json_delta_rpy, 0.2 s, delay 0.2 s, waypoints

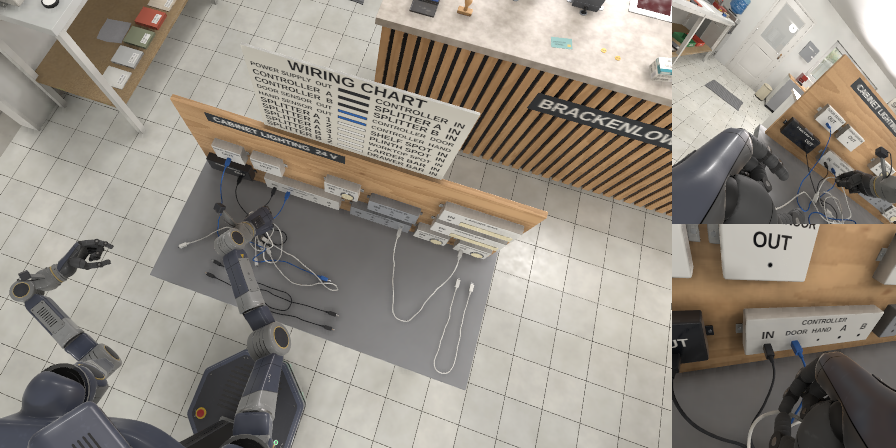R 693 86 90, 26 34 -91, 80 -60 0, 0, tips 18 38 106, 20 50 107, 7 45 63, -10 43 56, -22 42 51. L 401 443 181, 34 -93 -14, -94 -34 0, 19, tips 15 -23 124, 15 -71 126, 7 -44 74, -10 -40 66, -21 -39 60. Base. Camera 341 -312 1402, 30 10 -95, 33 -95 0

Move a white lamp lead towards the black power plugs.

{"right": {"position": {"x": -16.7, "y": -20.5, "z": 44.5}, "rotation": {"roll": 0.7, "pitch": -0.8, "yaw": -15.8}, "thumb": {"thumb_x": 0.5, "thumb_y": 6.2, "thumb_z": -3.8}, "index": {"index_x": 0.7, "index_y": -6.2, "index_z": -3.6}, "middle": {"middle_x": -0.1, "middle_y": -1.2, "middle_z": 1.4}, "ring": {"ring_x": -0.1, "ring_y": 0.2, "ring_z": -0.2}, "little": {"little_x": 0.6, "little_y": -0.8, "little_z": 0.6}}, "left": {"position": {"x": -0.3, "y": 0.6, "z": 0.0}, "rotation": {"roll": 0.0, "pitch": -0.1, "yaw": 0.4}, "thumb": {"thumb_x": -0.8, "thumb_y": 0.3, "thumb_z": 0.0}, "index": {"index_x": -0.6, "index_y": -0.1, "index_z": -0.1}, "middle": {"middle_x": 0.0, "middle_y": -0.1, "middle_z": 0.2}, "ring": {"ring_x": -0.8, "ring_y": 0.0, "ring_z": -0.3}, "little": {"little_x": -0.1, "little_y": -0.8, "little_z": -0.3}}, "base": {"forward": -0.2, "left": -0.3, "turn_left": 0.0}}
